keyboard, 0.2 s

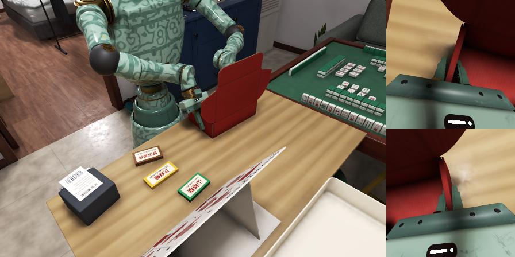R 11 631 754, 32 84 -43, -80 0 -60, 9. L 196 638 898, 44 84 -31, -74 14 -66, 22. Base. Camera 1442, -3 65 76, 100 5 0

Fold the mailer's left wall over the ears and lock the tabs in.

R> x9 L> f3 x4
